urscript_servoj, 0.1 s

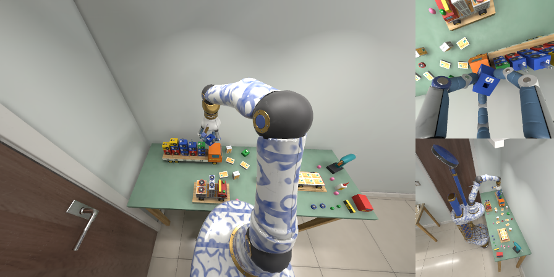R joints -8 23 17 96 -8 62 -16, 493 170 262, 0 0 -100, 72 70 0, 38, tips 0 -22 143, 27 11 145, -28 10 145. Torso joints 578. Base. Camera 18 156 799, 66 4 -75, 6 -100 0
servoj([-0.1440, 0.4071, 0.2996, 1.6724, -0.1382, 1.0797, -0.2836])
rq_move(187)
set_thumb([0.000, -0.022, 0.143])
set_index([0.027, 0.011, 0.145])
set_middle([-0.028, 0.010, 0.145])
set_torso([0.578])
set_base([0.000, 0.000, 0.0000])

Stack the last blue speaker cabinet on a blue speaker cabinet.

servoj([-0.2689, 0.4870, 0.2353, 1.5386, -0.1186, 1.1252, 0.1178])
rq_move(213)
set_thumb([0.000, -0.019, 0.142])
set_index([0.011, 0.007, 0.140])
set_middle([-0.012, 0.008, 0.140])
set_base([0.000, 0.000, -0.0002])
